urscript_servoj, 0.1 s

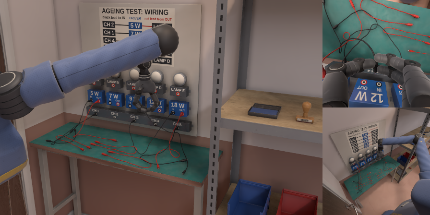R joints 115 45 -118 98 -76 13 44, 812 -355 220, 6 -1 -100, -11 99 -2, 0, tips 0 -14 159, 15 5 160, -15 13 160. Torso joints 686. Base. Camera -706 -1167 817, 86 41 -32, 43 -90 0
servoj([2.0095, 0.7941, -2.0610, 1.7074, -1.3337, 0.2199, 0.7665])
rq_move(255)
set_thumb([0.000, -0.014, 0.159])
set_index([0.015, 0.005, 0.160])
set_middle([-0.015, 0.013, 0.160])
set_torso([0.686])
set_base([0.000, 0.000, 0.0000])

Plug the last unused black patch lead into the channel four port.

servoj([1.9603, 0.7778, -2.0967, 1.6698, -1.2526, 0.1893, 0.9133])
set_thumb([0.000, -0.001, 0.151])
set_index([0.015, -0.006, 0.154])
set_middle([-0.015, 0.003, 0.155])
set_base([0.000, 0.000, -0.0001])
